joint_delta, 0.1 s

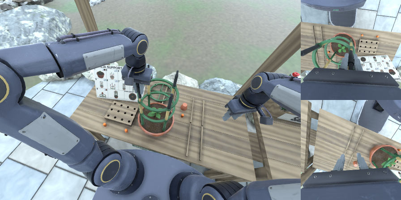R joints -22 10 -23 109 -18 63 -18, 391 -258 403, 0 0 -100, -43 90 0, 38. L joints -15 6 7 104 -20 79 28, 366 167 481, 0 0 -100, 0 100 0, 15. Torso joints 576. Base. Camera 42 20 900, 56 16 -81, 28 -96 0

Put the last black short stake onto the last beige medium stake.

L502501498505499493498485 B500500500
